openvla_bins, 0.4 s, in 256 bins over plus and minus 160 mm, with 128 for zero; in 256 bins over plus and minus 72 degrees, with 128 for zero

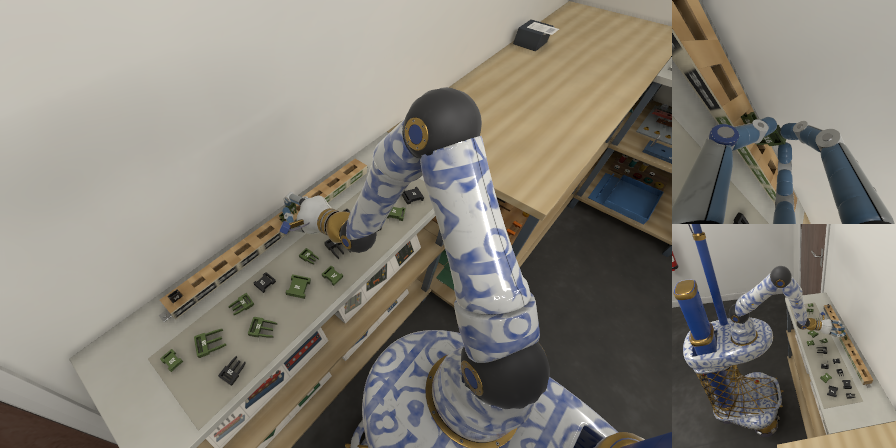R -117 -50 930, -65 -29 71, 35 -94 -6, 17, tips 0 -18 146, 4 2 144, -22 14 148. Base. Camera 793, -2 -64 -77

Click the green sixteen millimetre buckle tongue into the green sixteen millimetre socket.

114 123 137 130 120 139 26 128 128 128 128 128 128 128 128 128 128 128 128
